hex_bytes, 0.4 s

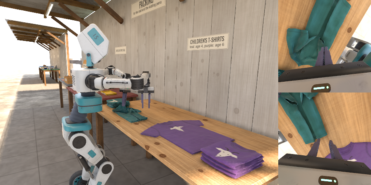R 55 389 1515, 1 100 0, 100 -1 -4, 40. L -141 416 1683, -11 98 -16, -43 -19 -88, 3. Base. Camera 506, 0 18 98, 100 0 0

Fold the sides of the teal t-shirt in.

800800800800800800B007EF65275564E78C9A1FD5800800800
